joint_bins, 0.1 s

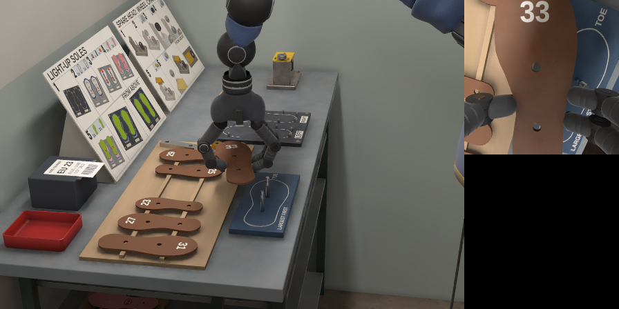R joints 123 35 -120 122 -71 17 -2, 640 -174 97, -1 -5 -100, -99 10 1, 50, tips 0 -38 162, 15 35 162, -15 34 161. Torso joints 597. Camera 870 1295 789, -13 -90 -41, -99 16 -3

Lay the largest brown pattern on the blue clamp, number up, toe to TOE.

127 126 130 133 129 127 153 59 128 128 128 128 128 128 128 129 129 128
